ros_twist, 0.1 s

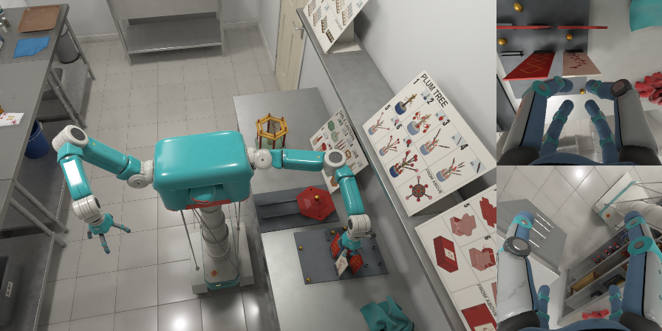R 294 -385 1283, 0 0 -100, 0 100 0, 126, tips 0 -73 123, 72 0 123, 0 72 123, -72 0 123. L 454 578 1103, 13 -1 -99, 73 68 9, 26, tips 0 20 123, 20 0 123, 0 -20 123, -20 0 123. Base. Camera 896 64 2451, -58 10 -81, 16 99 0

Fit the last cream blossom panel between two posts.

right_twist: {linear: {x: -0.004, y: 0.000, z: 0.001}, angular: {x: 0.00, y: 0.00, z: 0.00}}
right_gripper: {position: 0.126}
right_thumb: {thumb_x: 0.000, thumb_y: 0.000, thumb_z: 0.000}
right_index: {index_x: 0.000, index_y: 0.000, index_z: 0.000}
right_middle: {middle_x: 0.000, middle_y: 0.000, middle_z: 0.000}
right_ring: {ring_x: 0.000, ring_y: 0.000, ring_z: 0.000}
left_twist: {linear: {x: 0.000, y: 0.000, z: 0.000}, angular: {x: 0.00, y: 0.00, z: 0.00}}
left_gripper: {position: 0.026}
left_thumb: {thumb_x: 0.000, thumb_y: 0.000, thumb_z: 0.000}
left_index: {index_x: 0.000, index_y: 0.000, index_z: 0.000}
left_middle: {middle_x: 0.000, middle_y: 0.000, middle_z: 0.000}
left_ring: {ring_x: 0.000, ring_y: 0.000, ring_z: 0.000}
cmd_vel: {linear: {x: 0.000, y: 0.000}, angular: {z: 0.00}}
